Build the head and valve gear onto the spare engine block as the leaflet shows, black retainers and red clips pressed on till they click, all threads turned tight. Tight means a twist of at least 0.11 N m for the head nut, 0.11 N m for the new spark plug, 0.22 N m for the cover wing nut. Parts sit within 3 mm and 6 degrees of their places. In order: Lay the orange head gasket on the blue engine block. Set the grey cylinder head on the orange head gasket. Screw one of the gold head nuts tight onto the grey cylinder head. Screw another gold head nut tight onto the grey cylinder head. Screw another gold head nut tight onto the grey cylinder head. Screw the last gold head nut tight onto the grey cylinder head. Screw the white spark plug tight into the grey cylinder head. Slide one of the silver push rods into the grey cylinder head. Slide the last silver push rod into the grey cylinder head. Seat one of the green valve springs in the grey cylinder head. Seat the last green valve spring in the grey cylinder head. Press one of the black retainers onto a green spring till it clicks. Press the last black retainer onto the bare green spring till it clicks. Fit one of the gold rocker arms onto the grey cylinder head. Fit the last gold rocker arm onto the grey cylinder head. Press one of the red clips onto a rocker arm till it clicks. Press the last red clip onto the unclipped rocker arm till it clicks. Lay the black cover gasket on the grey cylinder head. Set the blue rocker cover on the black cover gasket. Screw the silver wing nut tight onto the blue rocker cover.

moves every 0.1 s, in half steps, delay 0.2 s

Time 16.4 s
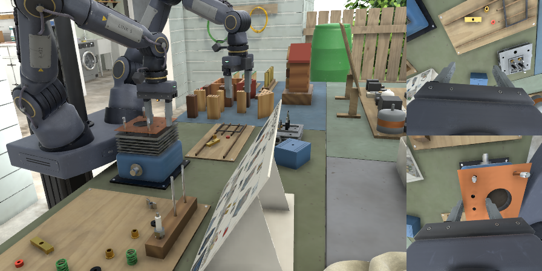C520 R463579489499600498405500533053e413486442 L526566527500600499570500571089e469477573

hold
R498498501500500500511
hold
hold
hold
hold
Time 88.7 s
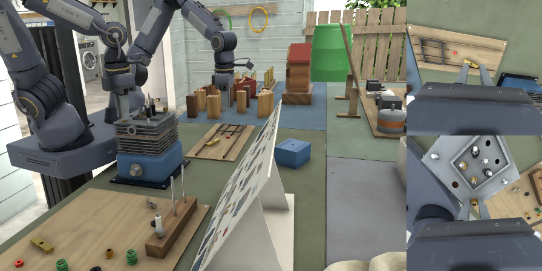C520 R438569483500600500562500422020e376470456 L515581538500600500474500403026e472480588

R497498499500400500500
R497500499500392500500
R498500501500388500500
R498498501500390500500
R498498501502388499500
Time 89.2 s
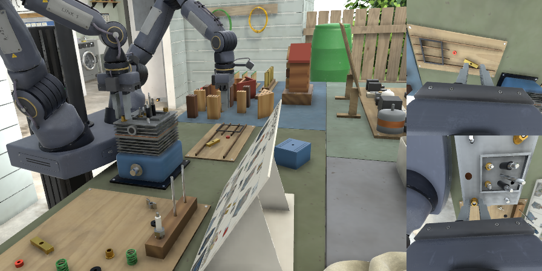C520 R438569482500600500600500491020e376471455 L515581538500600500474500403026e472480588

R498498501502388499500
R498500501500388500500
R498500501500388500500
R498500501500390500500e503504488
R497498499500390500500
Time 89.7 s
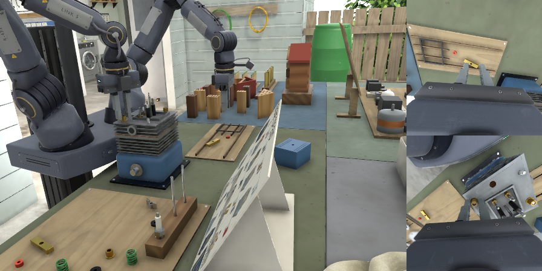C520 R438569483500600500561500580020e376471454 L515581538500600500474500403026e472480588

R497498499500388500500
R498498501500388500500
R498500501500388500500
R498500501500388500500
R498498501500388500500
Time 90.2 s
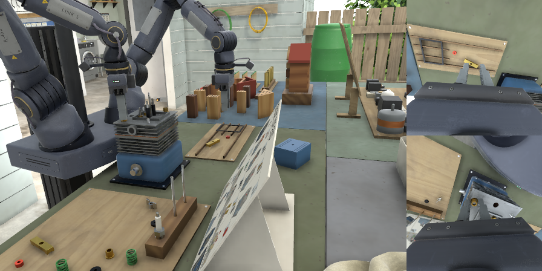C520 R438569482500600500466500594020e376472452 L515581538500600500474500403026e472480588

R498498501500390500500
R497498499500388500500e502504486
R497500499499388498500
R498500501500388500500
R496500502500386500500
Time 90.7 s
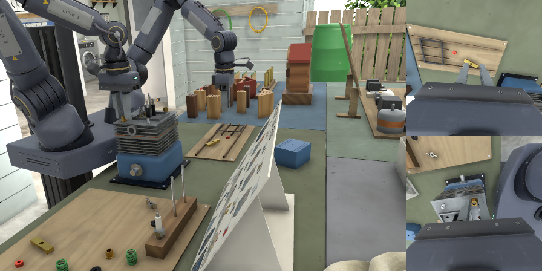C520 R438569482500600500402500522020e377473450 L515581538500600500474500403026e472480588

R498498501500390500500
R497498499500390500500e504510480
R498498501502388499500
R498500501502388499500
R498500501500412500500
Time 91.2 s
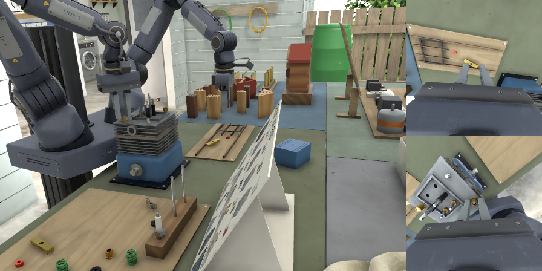C520 R438568482500600500430500428020e378475445 L515581538500600500474500403026e472480588

R498500501500456500500
hold
hold
R498498501500502500480
hold
hold
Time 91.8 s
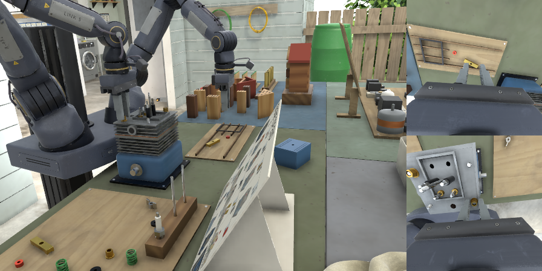C520 R438569482500600500463500407020e379476443 L515581538500600500474500403026e472480588

hold
hold
hold
R498500501500524500500
R498500501500566500500
R498500501500598500500
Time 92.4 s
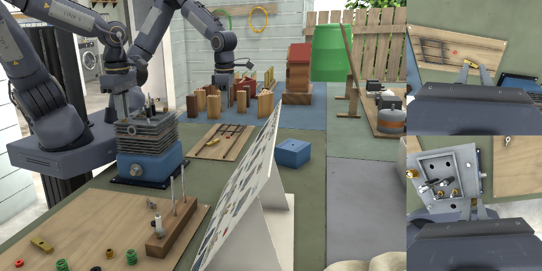C520 R438568482500600500462500408013e379476443 L515581538500600500474500403026e472480588

R498500501498612501500
R498500501498610501500
R498500501500612500500
R498500501499614498500
R498500501500612500500
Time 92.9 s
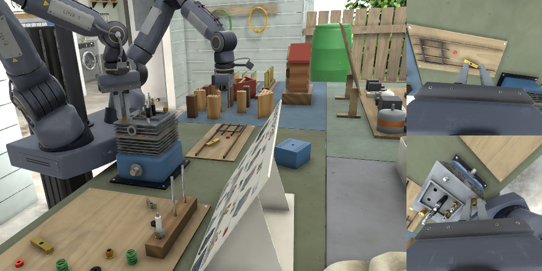C520 R438569482500600500404500471013e377473449 L515581538500600500474500403026e472480588

R498500501500612500500
R498500501500612500500
R498500501500612500500
R498500501500612500500
R498500501500610500500
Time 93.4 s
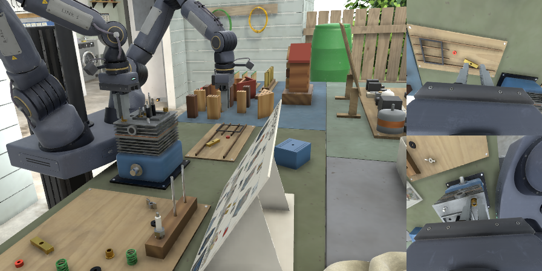C520 R438569482500600500425500566013e376472452 L515581538500600500474500403026e472480588

R498500501500614500500
R498500501500612500500
R498500501500612500500
R498500501500612500500
R498500501500614500500
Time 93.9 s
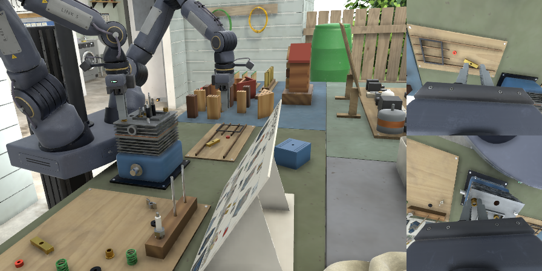C520 R438569482500600500515500599013e376471454 L515581538500600500474500403026e472480588

R498500501500612500500
R498500501500614500500
R498500501500610500500
R498500501500610500500
R498500501500612500500
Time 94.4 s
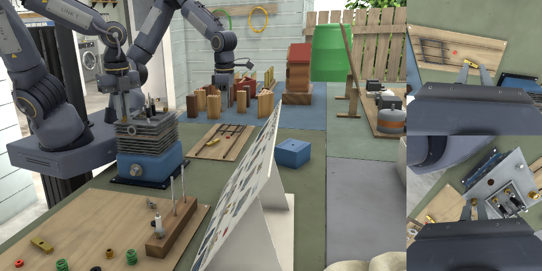C520 R438569483500600500592500540013e376471455 L515581538500600500474500403026e472480588

R497500499500614500500e503500497
R497500499500612500500
R497500499500612500500
R497500499500586500510
R497500499500544500508
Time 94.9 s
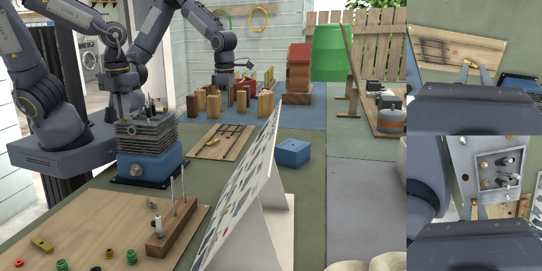C520 R438569483500600500582500443013e376470456 L515581538500600500474500403026e472480588

hold
hold
hold
hold
hold
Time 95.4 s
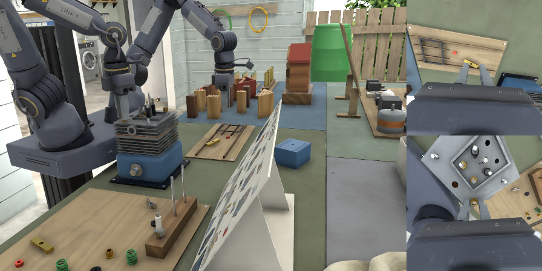C520 R438569482500600500562500422021e376470456 L515581538500600500474500403026e472480588

hold
R498498501500456500500
R498498501500412500500
R498498501500390500500
R498500501500386500500
R498500501500386500500
R498500501500388500500
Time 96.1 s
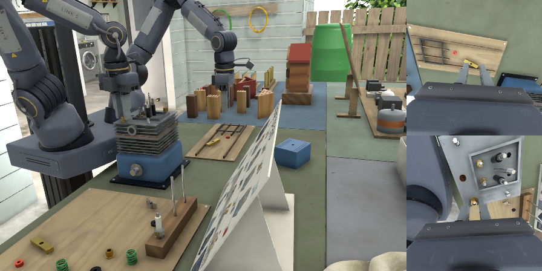C520 R438569482500600500596500470021e376470455 L515581538500600500474500403026e472480588

R498498501500388500500
R498498501500386500500
R498498501500390500500
R498500501500390500500
R498500501500388500500
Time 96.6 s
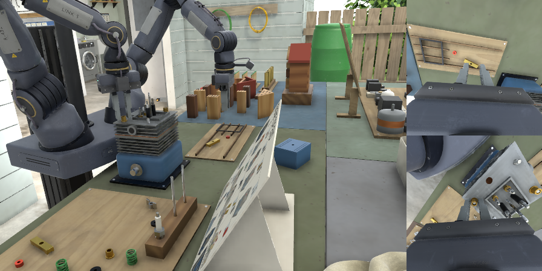C520 R438569482500600500575500566021e376471454 L515581538500600500474500403026e472480588

R498498501500386500500e501506488
R497498499500388500500
R497500499500390500500
R498500501500388500500
R498498501500388500500
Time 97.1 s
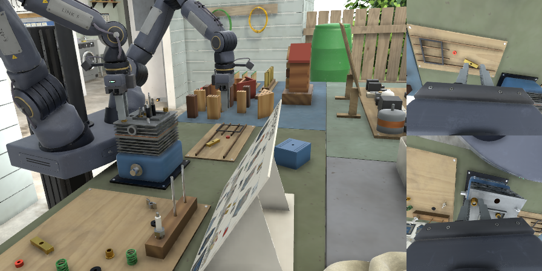C520 R438569482500600500485500599021e376472452 L515581538500600500474500403026e472480588

R498498501500390500500
R496498502500388500500
R498500501500390500500
R497500499500386500500e506506484
R497500499500388500500
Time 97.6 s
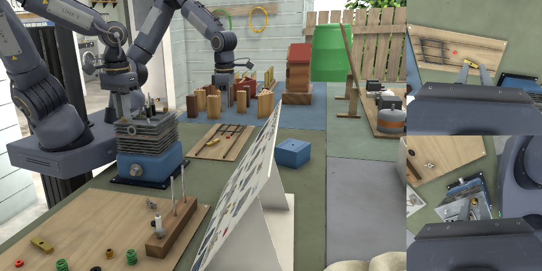C520 R438569483500600500409500540021e377472451 L515581538500600500474500403026e472480588

R498498501500388500500
R498498501500388500500
R498498501500390500500
R498500501500388500500e505512478
R498500501502396499500
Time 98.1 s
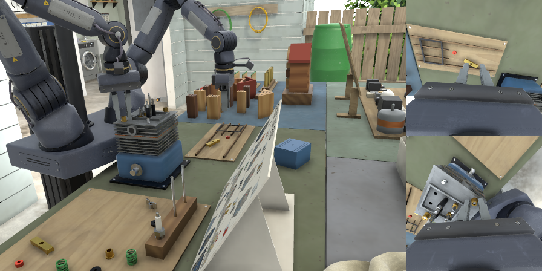C520 R438569482500600500417500444021e378474447 L515581538500600500474500403026e472480588

R498500501502434499500
R497498499500474500500
hold
R498498501500500500480
hold
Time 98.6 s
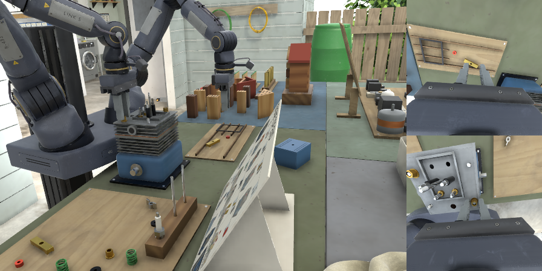C520 R438569482500600500463500407021e379476444 L515581538500600500474500403026e472480588

hold
hold
hold
hold
R498500501499508498500
R498500501499544498500
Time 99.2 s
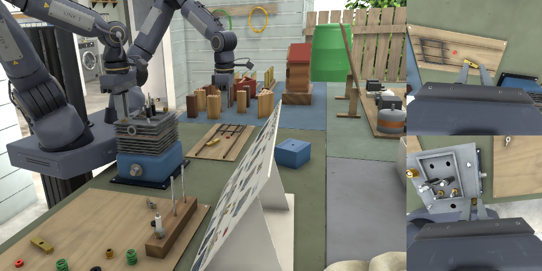C520 R438568482500600500463500407013e379476444 L515581538500600500474500403026e472480588

R498500501500586500500
R498500501500608500500
R498500501500610500500
R498500501500612500500
R498500501500614500500
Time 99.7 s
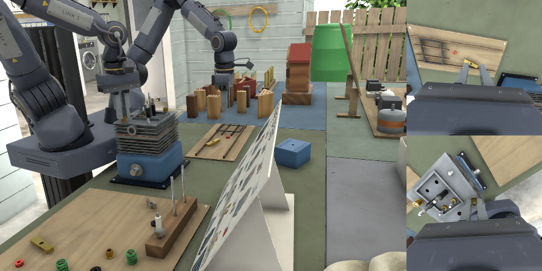C520 R438569482500600500412500453013e377474448 L515581538500600500474500403026e472480588

R498500501500610500500
R498500501500610500500
R498500501500610500500
R498500501500612500500
R498500501500614500500
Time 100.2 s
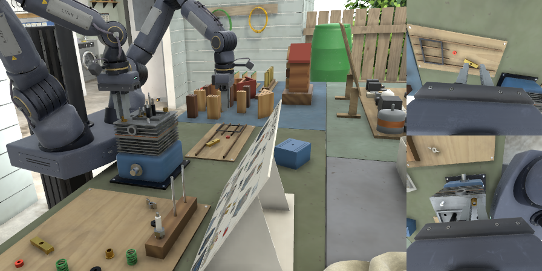C520 R438569482500600500413500549013e376472452 L515581538500600500474500403026e472480588

R498500501500610500500
R498500501500610500500
R498500501500614500500
R498500501500614500500
R498500501500612500500
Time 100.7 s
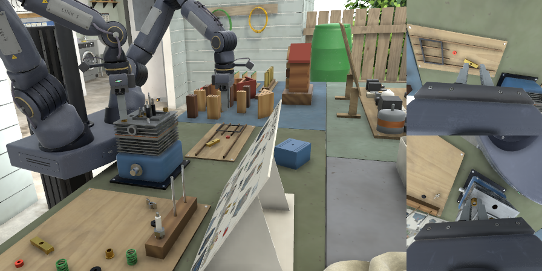C520 R438569482500600500496500600013e376471454 L515581538500600500474500403026e472480588

R498500501500610500500
R498500501500612500500
R498500501500610500500
R498500501500612500500
R498500501499612498500
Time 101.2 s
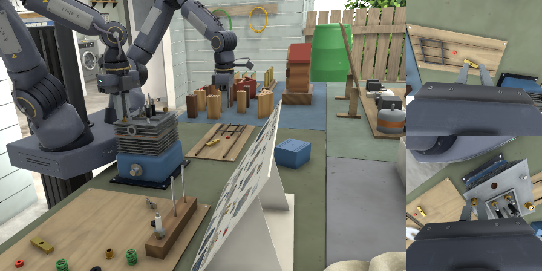C520 R438569482500600500582500557013e376471455 L515581538500600500474500403026e472480588

R498500501499610498500
R498500501500610500500e501500497
R498500501500610500500
R498500501500614500500
R498500501499606498510
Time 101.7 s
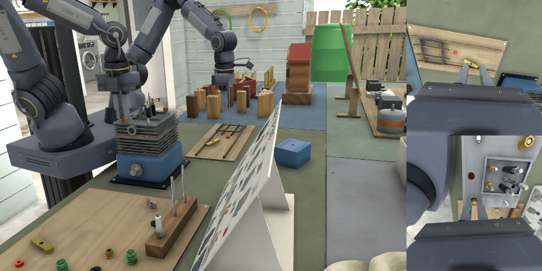C520 R438569482500600500593500462013e376471455 L515581538500600500474500403026e472480588

R498500501499566498508
R498500501500528500500
hold
hold
hold
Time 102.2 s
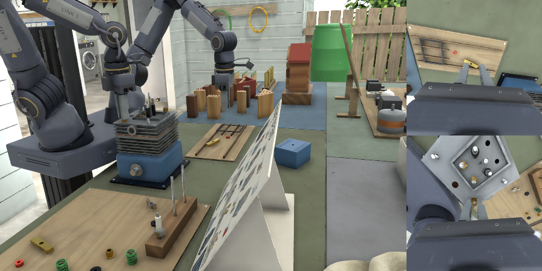C520 R438569483499600500562500421021e376470456 L515581538500600500474500403026e472480588

hold
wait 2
R497498499500456500500
R497498499500410500500
R498498501500390500500
R498500501500388500500
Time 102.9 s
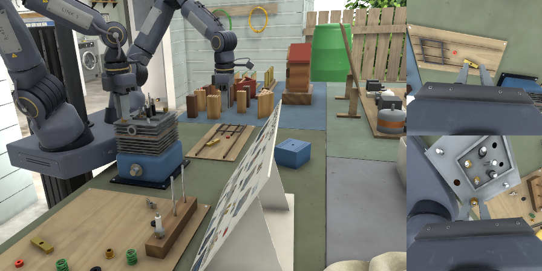C520 R438569482499600500583500444021e376470456 L515581538500600500474500403026e472480588

R498500501502388499500
R498500501502390499500
R498498501500390500500
R498498501500390500500
R498498501500388500500e504504489
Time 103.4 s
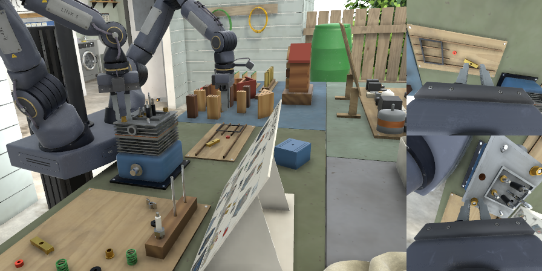C520 R438569482500600500592500540021e376471455 L515581538500600500474500403026e472480588

R498500501500388500500
R497500499500388500500
R498500501500388500500
R498498501500388500500
R498498501500388500500
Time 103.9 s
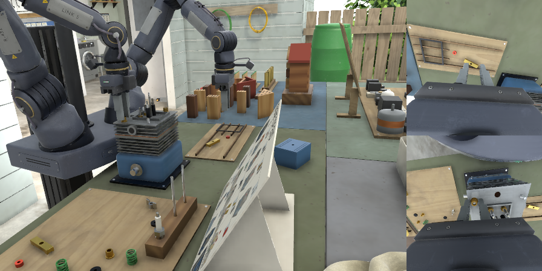C520 R438569482500600500515500599021e376471453 L515581538500600500474500403026e472480588

R497498499500388500500
R497500499500388500500
R496500502500390500500
R496498502500390500500
R498498501500390500500e504506485
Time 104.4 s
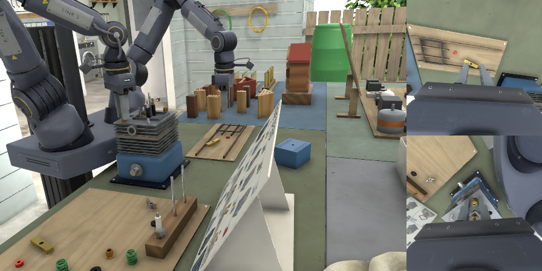C520 R438569482500600500424500565021e377472452 L515581538500600500474500403026e472480588

R500500500500388500500
R500500500500390500500
R498498501500390500500
R496498500502386499500
R497498499502388499500
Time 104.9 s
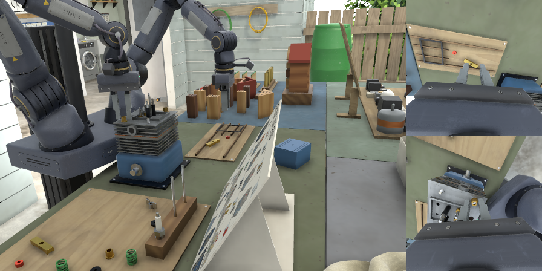C520 R438569483500600500404499471021e378474448 L515581538500600500474500403026e472480588

R498500501500388500500e508512474
R498500501500396500500
R498500501500434500500
hold
R498498501499496498500
